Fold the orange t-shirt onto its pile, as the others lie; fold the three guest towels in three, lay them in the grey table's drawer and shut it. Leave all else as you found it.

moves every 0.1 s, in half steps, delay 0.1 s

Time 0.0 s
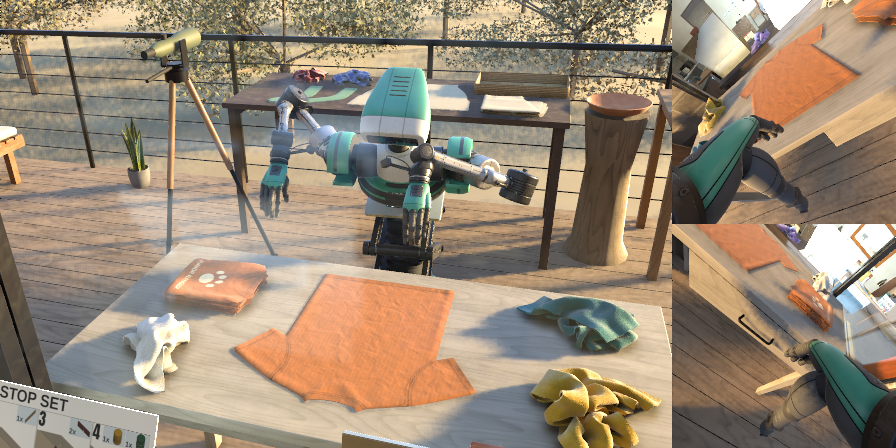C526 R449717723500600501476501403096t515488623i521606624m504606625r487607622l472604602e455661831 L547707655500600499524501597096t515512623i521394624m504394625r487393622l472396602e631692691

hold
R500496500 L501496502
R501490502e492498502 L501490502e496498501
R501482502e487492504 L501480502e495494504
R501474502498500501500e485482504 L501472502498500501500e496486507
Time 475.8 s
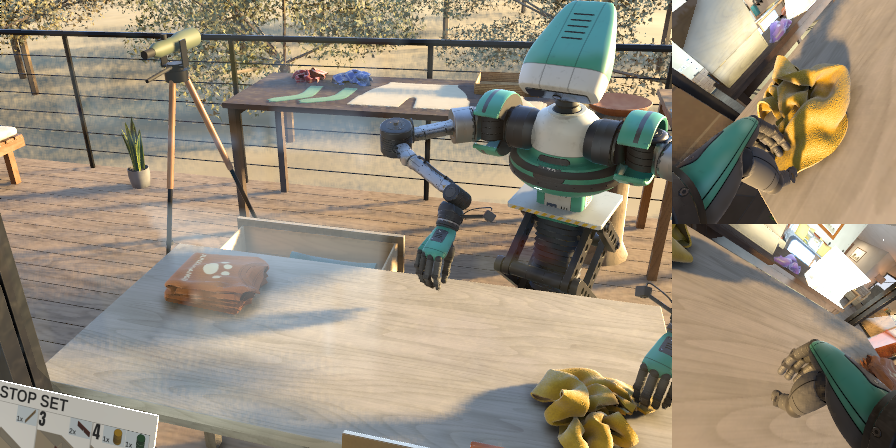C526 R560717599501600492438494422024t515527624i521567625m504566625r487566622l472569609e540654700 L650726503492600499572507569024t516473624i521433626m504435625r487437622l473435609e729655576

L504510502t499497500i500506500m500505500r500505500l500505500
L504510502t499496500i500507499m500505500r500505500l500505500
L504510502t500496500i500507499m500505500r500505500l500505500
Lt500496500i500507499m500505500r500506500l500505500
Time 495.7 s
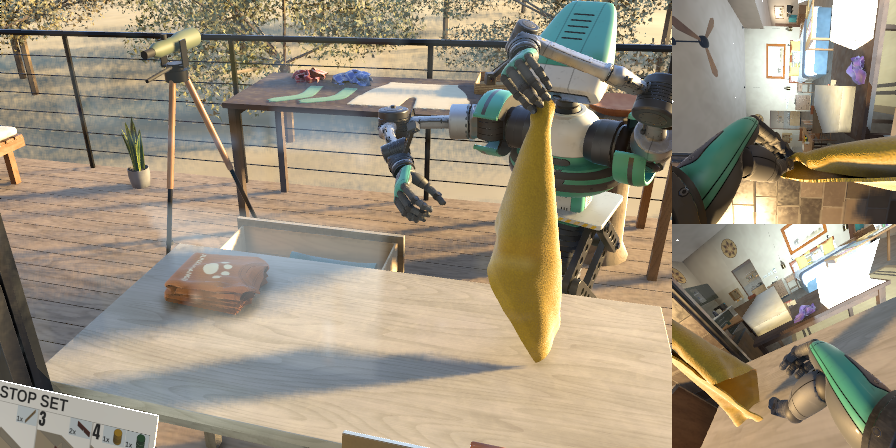C526 R553661596570542442436500423044t515517624i521576625m504576625r487577622l472579610e540651727 L595589555537554425575530559000t515461625i521445627m503445627r488453622l473451609e672600592

L497498500489500483500
L497500500490500485500
L498500501491500489500
L498500501492500491500
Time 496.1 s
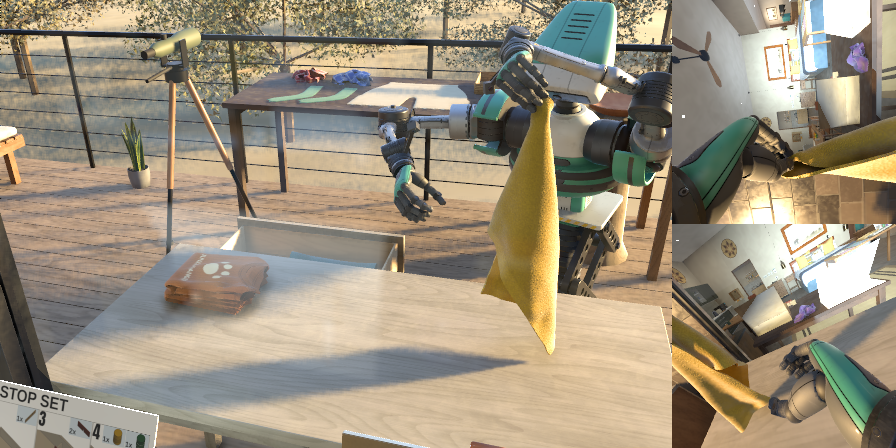C526 R553661596570542442436500423044t515517624i521576625m504576625r487577622l472579610e540651727 L594589555542545421578526557000t515461625i521445627m503445627r488453622l473451609e671600592

L500498500495500491500
L500498500498500494500
L500500500497500497500
L500500500
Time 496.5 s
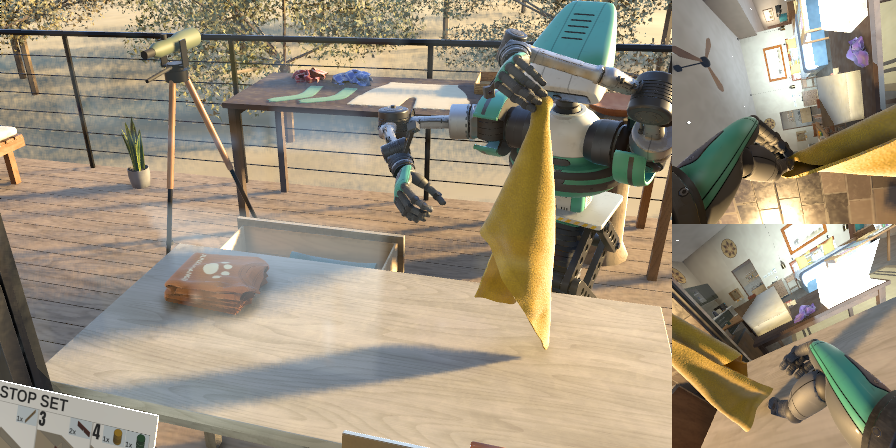C526 R553661596570542442436500423044t515517624i521576625m504576625r487577622l472579610e540651727 L594589555545540420579524556000t515461625i521445627m503445627r488453622l473451609e671600593

hold
hold
hold
hold
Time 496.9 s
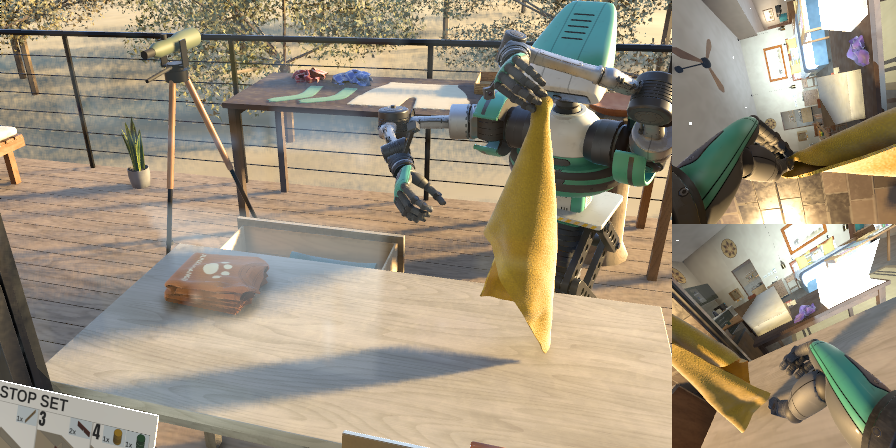C526 R553661596570542442436500423044t515517624i521576625m504576625r487577622l472579610e540651727 L594589555545539420579524556000t515461625i521445627m503445627r488453622l473451609e671600593

hold
hold
hold
hold
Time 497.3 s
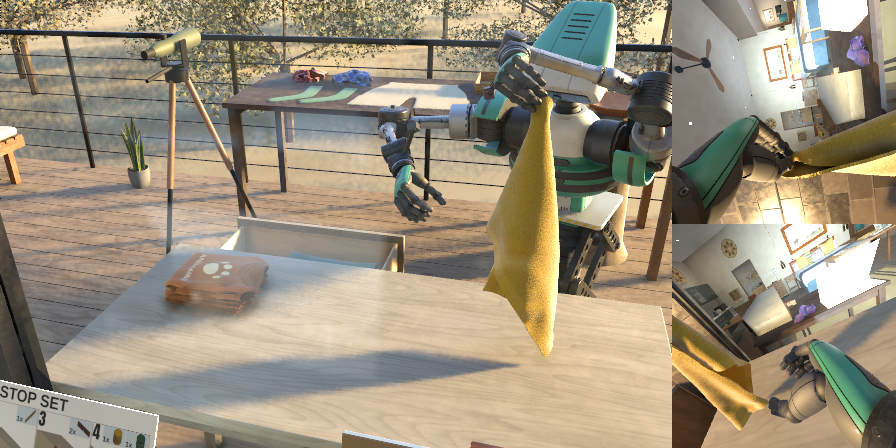C526 R553661596570542442436500423044t515517624i521576625m504576625r487577622l472579610e540651727 L594589555545539420579524556000t515461625i521445627m503445627r488453622l473451609e671600593

hold
hold
hold
hold
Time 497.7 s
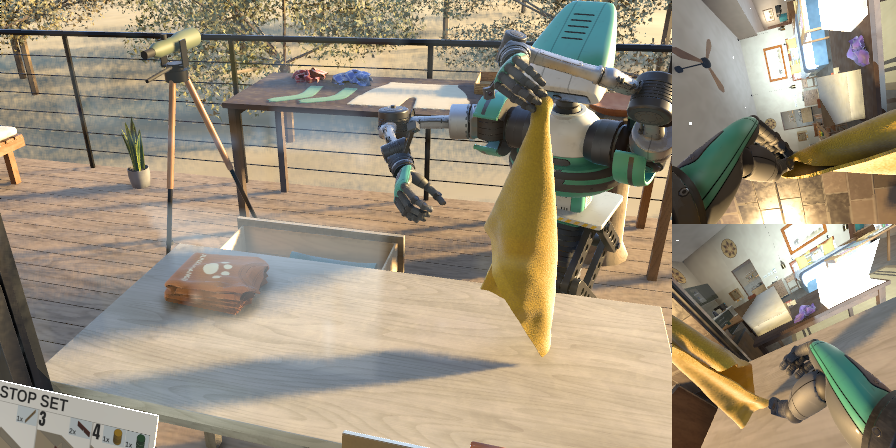C526 R553661596570542442436500423044t515517624i521576625m504576625r487577622l472579610e540651727 L594589555545539420579524556000t515461625i521445627m503445627r488453622l473451609e671600593

hold
hold
hold
hold
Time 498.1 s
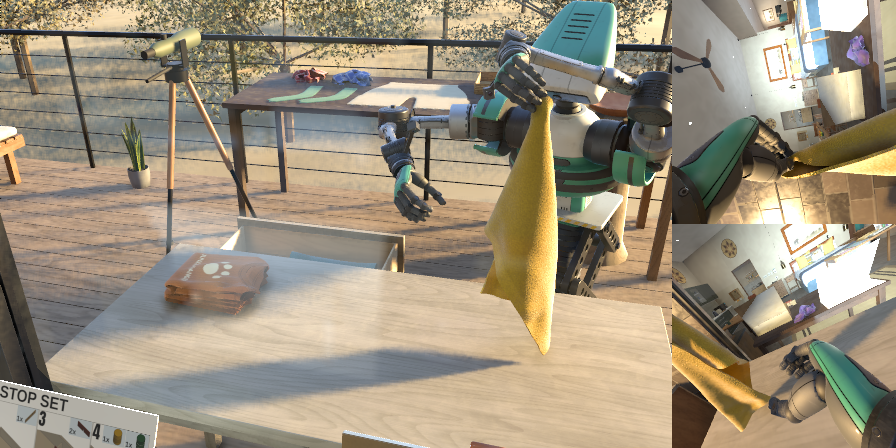C526 R553661596570542442436500423044t515517624i521576625m504576625r487577622l472579610e540651727 L594589555545539420579524556000t515461625i521445627m503445627r488453622l473451609e671600593

hold
hold
hold
hold
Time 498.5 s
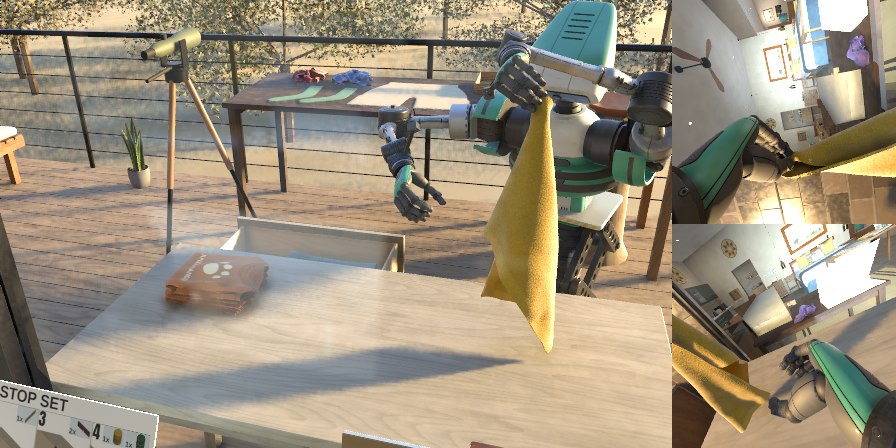C526 R553661596570542442436500423044t515517624i521576625m504576625r487577622l472579610e540651727 L594589555545539420579524556000t515461625i521445627m503445627r488453622l473451609e671600593

hold
hold
hold
hold
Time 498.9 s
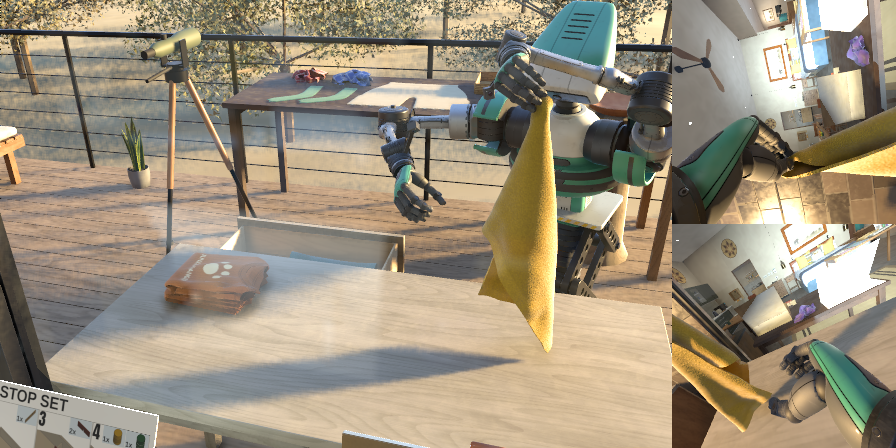C526 R553661596570542442436500423044t515517624i521576625m504576625r487577622l472579610e540651727 L594589555545539420579524556000t515461625i521445627m503445627r488453622l473451609e671600593

hold
hold
hold
hold
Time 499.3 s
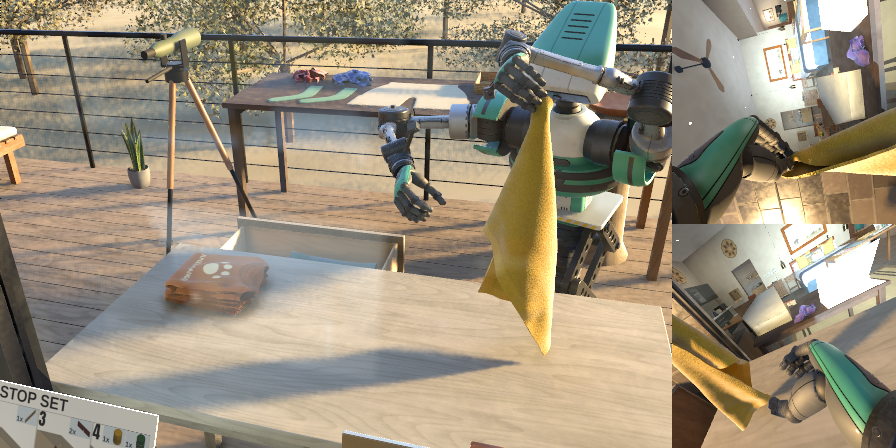C526 R553661596570542442436500423044t515517624i521576625m504576625r487577622l472579610e540651727 L594589555545539420579524556000t515461625i521445627m503445627r488453622l473451609e671600593

hold
hold
hold
hold
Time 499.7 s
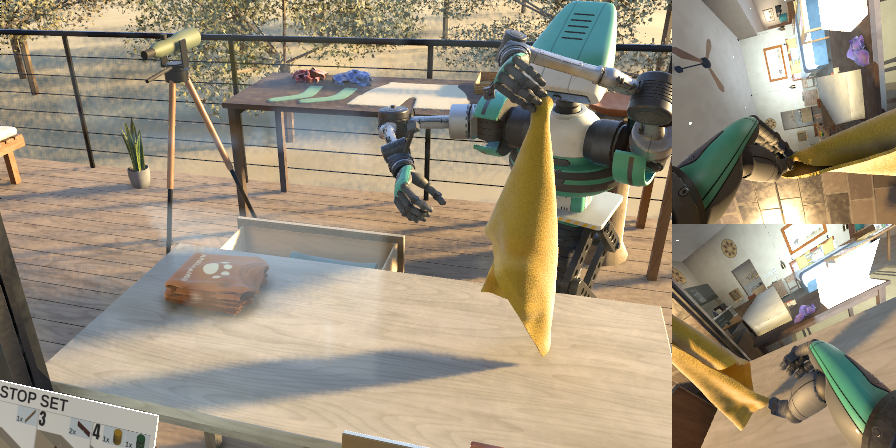C526 R553661596570542442436500423044t515517624i521576625m504576625r487577622l472579610e540651727 L594589555545539420579524556000t515461625i521445627m503445627r488453622l473451609e671600593

hold
hold
hold
hold
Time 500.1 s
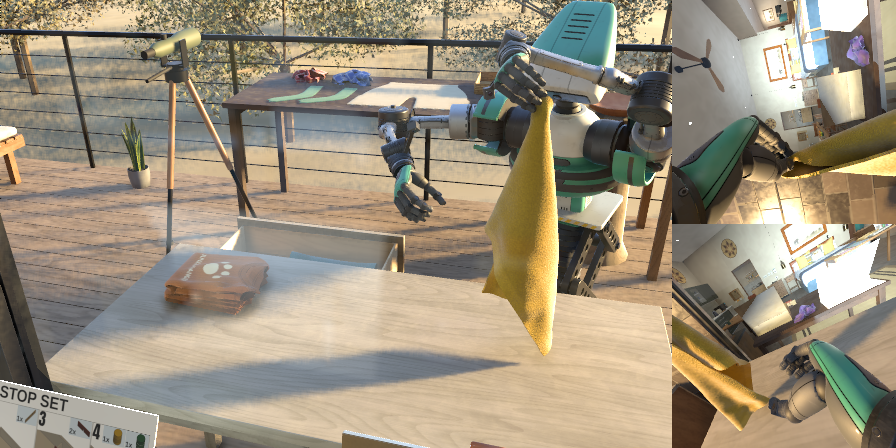C526 R553661596570542442436500423044t515517624i521576625m504576625r487577622l472579610e540651727 L594589555545539420579524556000t515461625i521445627m503445627r488453622l473451609e671600593

hold
hold
hold
hold
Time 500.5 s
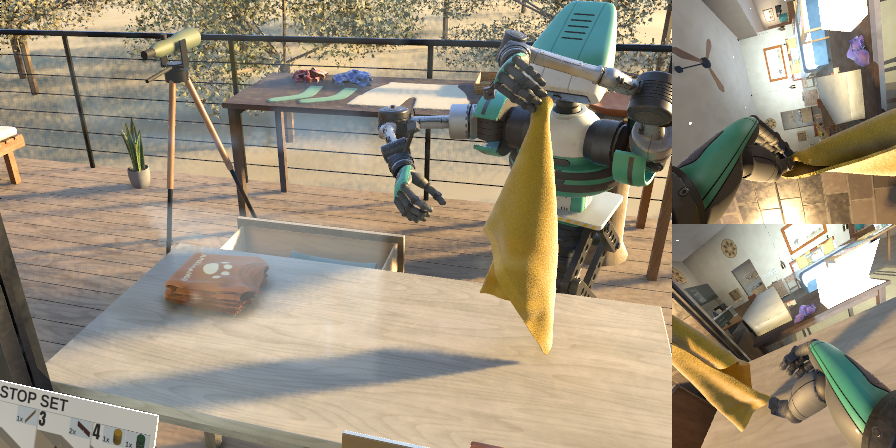C526 R553661596570542442436500423044t515517624i521576625m504576625r487577622l472579610e540651727 L594589555545539420579524556000t515461625i521445627m503445627r488453622l473451609e671600593

hold
hold
hold
hold
